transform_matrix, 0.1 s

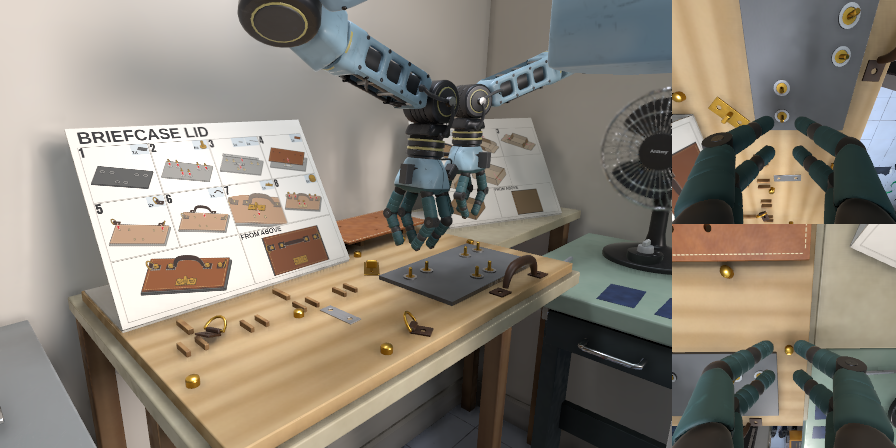R 394 -171 94, 0 0 -100, 0 -100 0, 20, tips 19 -18 131, 19 18 131, -19 18 131, -19 -18 131. L 323 77 95, 0 12 -99, -100 1 0, 20, tips 18 19 131, 19 -18 131, -19 -18 131, -19 18 131. Base. Camera -135 660 314, 72 -64 -26, -67 -74 -1
right matrix: 1.000 -0.001 -0.001 0.394 -0.001 -1.000 0.003 -0.171 -0.001 -0.003 -1.000 0.094; gripper: 0.020; thumb: 0.019 -0.018 0.131; index: 0.019 0.018 0.131; middle: -0.019 0.018 0.131; ring: -0.019 -0.018 0.131
left matrix: -0.008 -1.000 0.001 0.323 -0.992 0.008 0.122 0.077 -0.122 0.000 -0.993 0.095; gripper: 0.020; thumb: 0.018 0.019 0.131; index: 0.019 -0.018 0.131; middle: -0.019 -0.018 0.131; ring: -0.019 0.018 0.131
base: 0.000 0.000 0.000

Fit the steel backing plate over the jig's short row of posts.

right matrix: 1.000 -0.001 -0.001 0.394 -0.001 -1.000 0.004 -0.170 -0.001 -0.004 -1.000 0.094; thumb: 0.019 -0.019 0.131
left matrix: -0.007 -1.000 -0.002 0.323 -0.996 0.007 0.084 0.080 -0.084 0.002 -0.996 0.097; gripper: 0.021; thumb: 0.018 0.018 0.131; middle: -0.019 -0.017 0.131
